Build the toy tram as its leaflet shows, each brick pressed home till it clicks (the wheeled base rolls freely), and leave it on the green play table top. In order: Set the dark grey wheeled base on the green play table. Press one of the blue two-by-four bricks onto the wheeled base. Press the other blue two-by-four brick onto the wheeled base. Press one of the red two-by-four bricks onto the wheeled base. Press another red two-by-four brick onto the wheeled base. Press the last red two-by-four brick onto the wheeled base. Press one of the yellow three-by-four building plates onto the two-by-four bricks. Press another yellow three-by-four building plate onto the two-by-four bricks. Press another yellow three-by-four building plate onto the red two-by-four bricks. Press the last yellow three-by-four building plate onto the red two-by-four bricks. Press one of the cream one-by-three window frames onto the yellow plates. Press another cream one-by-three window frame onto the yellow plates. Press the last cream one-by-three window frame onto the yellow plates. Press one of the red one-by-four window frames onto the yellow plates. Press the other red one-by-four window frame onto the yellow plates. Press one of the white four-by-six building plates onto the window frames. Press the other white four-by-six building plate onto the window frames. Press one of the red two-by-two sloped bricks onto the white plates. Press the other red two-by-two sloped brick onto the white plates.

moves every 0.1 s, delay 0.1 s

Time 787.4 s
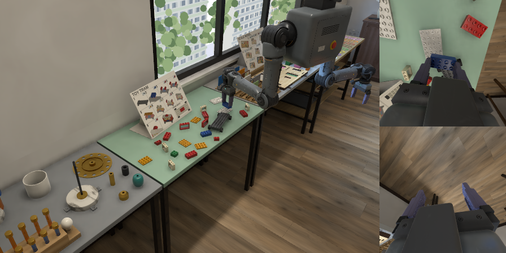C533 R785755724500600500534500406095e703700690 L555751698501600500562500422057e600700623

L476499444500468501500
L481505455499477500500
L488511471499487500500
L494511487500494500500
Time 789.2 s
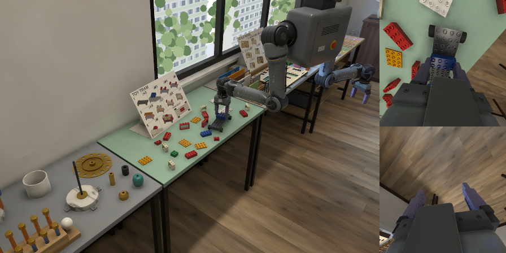C533 R785755724500600500534500406095e703700690 L545757674500600500590500457057e610699611

L500501499
L500502500
L500502500
L500503500
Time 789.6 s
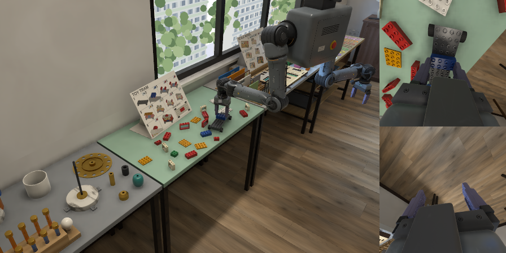C533 R785755724500600500534500406095e703700690 L545757673500600500590500457057e610699611

L501505499
L503508497
L504512496499500500500
L505515495499500499500
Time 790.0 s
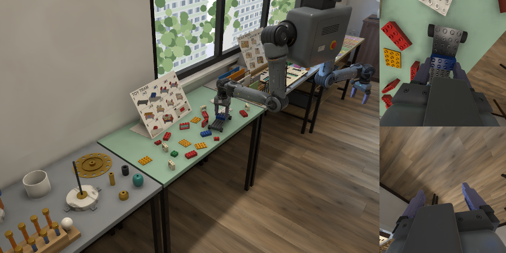C533 R784755724500600500534500406095e703700690 L545758673500600501590500457057e610698610

L506513496
hold
hold
hold
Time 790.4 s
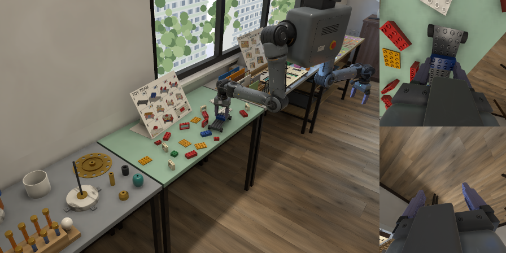C533 R784756724500600500534500406095e703700691 L545759673500600500590500457057e610698610

hold
hold
L503506498
L501501500499500499510
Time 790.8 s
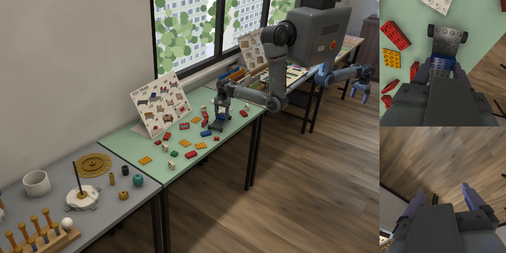C533 R784756724500600500534500406095e703700690 L545759673500600500590500457057e610698610

L501500501
hold
L500500500500500500500
hold
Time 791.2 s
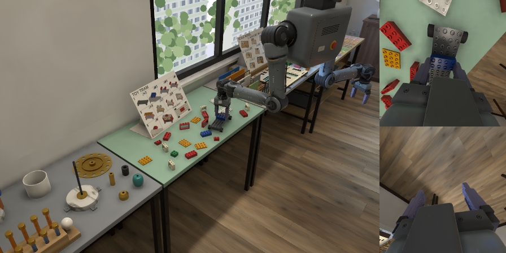C533 R785755724500600500534500406095e703700690 L545759673500600500590500457065e610699611

hold
L499498500500500500510
L497492497500498500500
L493485491500495500500
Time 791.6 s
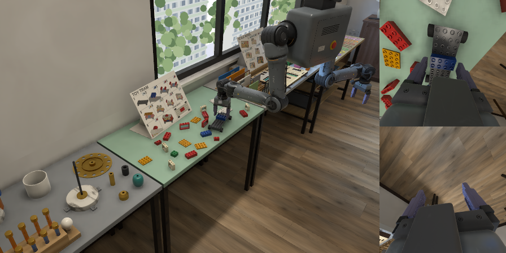C533 R785755724500600500534500406095e703700690 L545759673500600500590500457077e610699611

L483488477500486500500
L472494464500475500500
L467500456500467500500
L465502454499463500500
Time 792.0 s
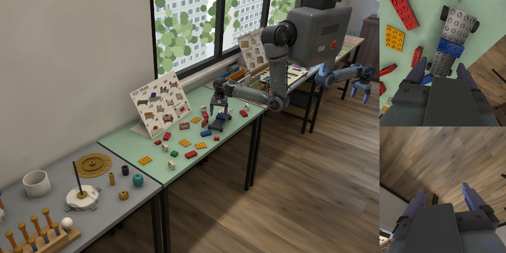C533 R785755724500600500534500406095e703700690 L537754664500600500598500478077e612698613

L466503454499464500500
L468503459500470500500
L477503470500480500500
L486502482499488500500
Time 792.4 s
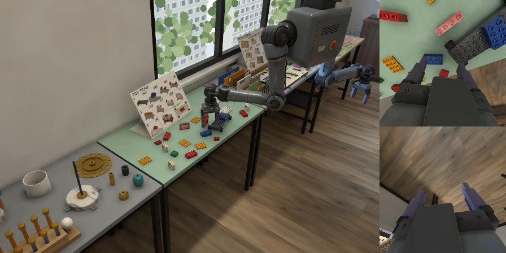C533 R785755724500600500534500406095e703700690 L523755644500600500596499529077e609699618

L493501490
L497501496
L499500499500500501500
hold
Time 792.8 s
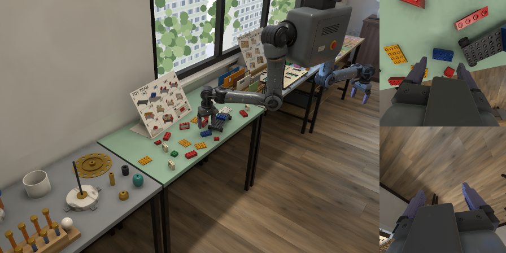C533 R785755724500600500534500406095e703700690 L519755639501600500592499539077e607700619

hold
hold
L500508501
L500516501500499500500
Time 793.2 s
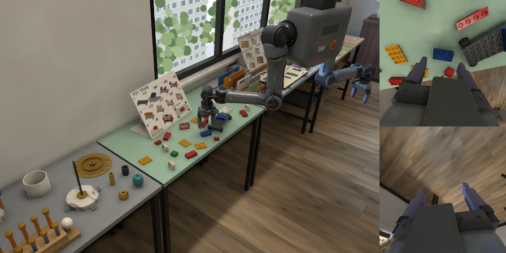C533 R785755724500600500534500406095e703700690 L519755639500600500592500539077e607700619

L501521501
L501522500500500500488
L500517500
L500510500
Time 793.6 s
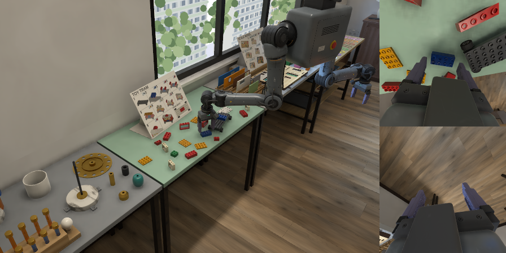C533 R785755724500600500534500406095e703700690 L519764639500600500592500540077e607700619

L500505500
L500502500
hold
L500499500500500500460
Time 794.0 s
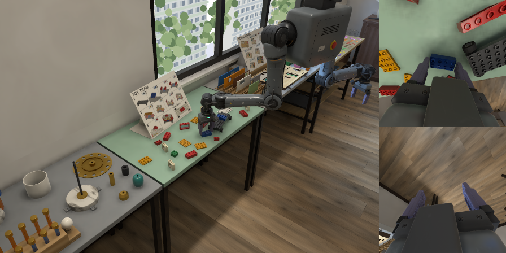C533 R785755724500600500534500406095e703700690 L519767639500600500592500540065e607700620

L500499500500500500460
L500500500500500500490
L500500500500500500490
L500500500500500500490
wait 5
L501489501
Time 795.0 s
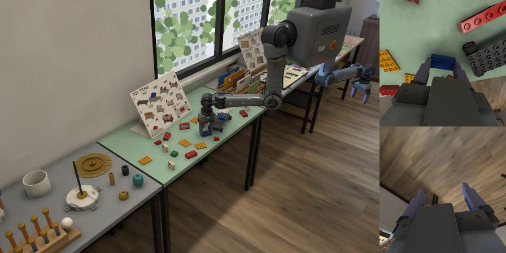C533 R785755724500600500534500406095e703700690 L519767639500600500592500540057e607700620

L503478504500502500500
L511471514500511500500
L521469526500522500500
L529477533500532499500
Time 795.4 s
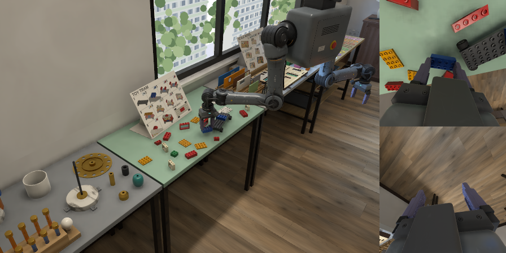C533 R785755724500600500534500406095e703700690 L521758642500600500594500533057e609699618

L531487536500538499500
L531493538500538500500
L530496536500535500500
L522504526500524499500
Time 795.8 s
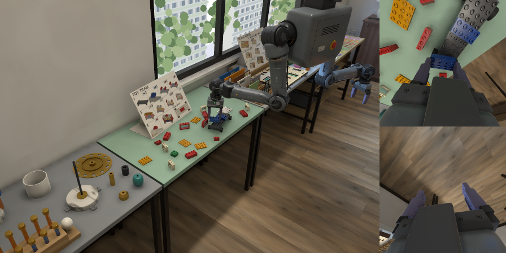C533 R785755724500600500534500406095e703700690 L534751658499600499598500480057e613698613

L513511515501513499500
L506512507
L502510502
L500507500500500500500
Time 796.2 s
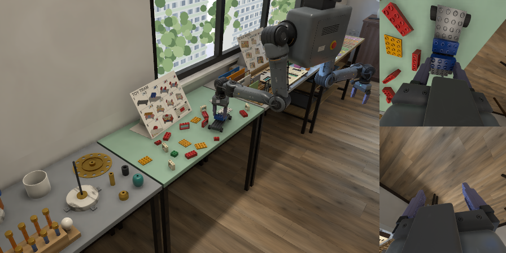C533 R785755724500600500534500406095e703700690 L541754666500600500590500457057e614698612

L499505500
hold
L500501500
hold
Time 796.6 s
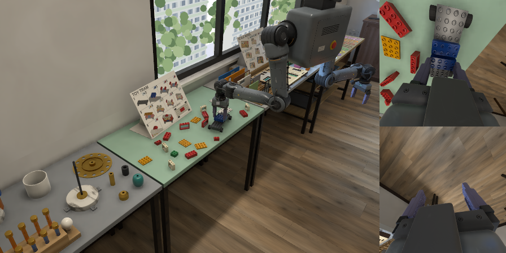C533 R785755724500600500534500406095e703700690 L541756666500600500590500457057e613698612

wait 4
L500501501
hold
L501500502
L501501502
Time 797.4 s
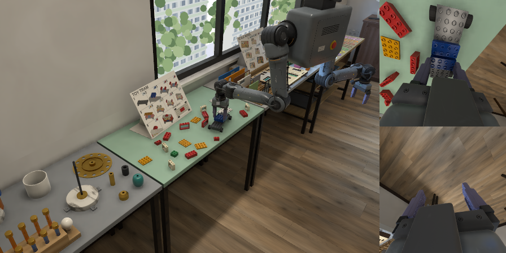C533 R785755724500600500534500406095e703700690 L541757666500600500590500457057e613698612

L501502501
L500502500
L500502500
L500503500
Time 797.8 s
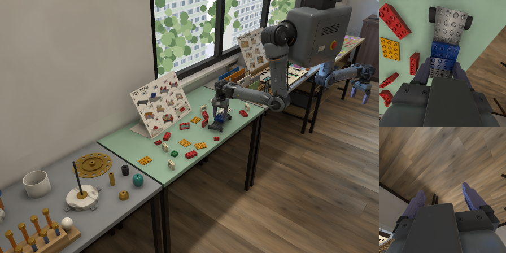C533 R785755724500600500534500406095e703700690 L542757666500600500590500457057e613698611

L501505499
L502508497
L504512496499500499500
L506515496
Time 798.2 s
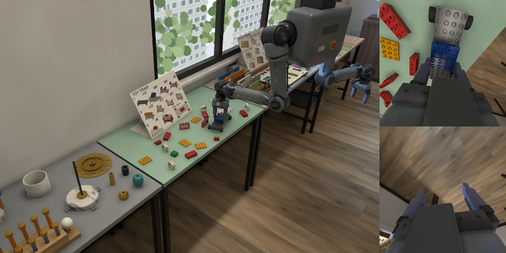C533 R784755724500600500534500406095e703700690 L541758666500600500590500457057e613698611

L506513496
hold
hold
L503507499499500499500
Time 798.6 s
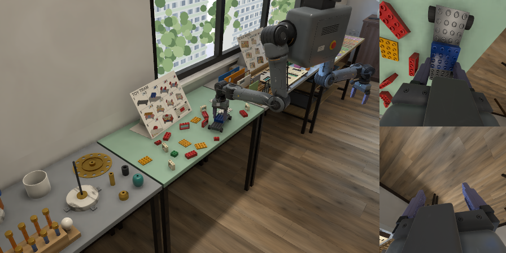C533 R784756724500600500534500406095e703700691 L541759666500600500590500457057e613698610

L501501501500500499510
L500500501
L500500500499500500500
hold
